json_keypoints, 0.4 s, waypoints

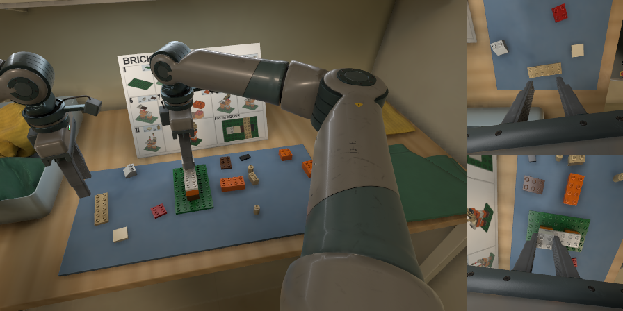R 643 -112 88, 0 0 -100, -99 -11 0, 31. L 561 120 110, 0 0 -100, -97 -24 0, 48. Camera 94 -183 585, 74 -7 -67, -10 -100 -1
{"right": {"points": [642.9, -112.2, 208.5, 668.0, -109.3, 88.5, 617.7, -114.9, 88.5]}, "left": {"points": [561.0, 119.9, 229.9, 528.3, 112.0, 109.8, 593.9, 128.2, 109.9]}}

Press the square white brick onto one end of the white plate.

{"right": {"points": [642.0, -112.7, 203.0, 652.0, -111.5, 83.0, 632.1, -113.7, 83.0]}, "left": {"points": [560.8, 119.9, 230.0, 528.2, 112.1, 109.9, 593.8, 128.3, 110.0]}}
